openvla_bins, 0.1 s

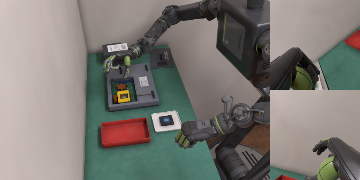R -83 -71 1415, -22 92 -33, -87 -34 -36, 66, tips 15 7 124, 24 87 126, 6 87 125, -10 40 66, -21 39 60. L 157 182 1064, -34 74 58, 94 28 19, 0, tips 22 -44 81, 17 -48 125, 6 -44 74, -10 -40 66, -22 -39 60. Base. Camera 1769, -8 -80 -60

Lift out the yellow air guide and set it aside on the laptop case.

119 131 132 138 142 132 175 128 128 128 128 128 128 128 128 128 128 128 128 128 128 128 128 128 128 128 128 128 0 128 128 128 128 128 128 128 128 128 128 128 128 128 128 128 128 128 128
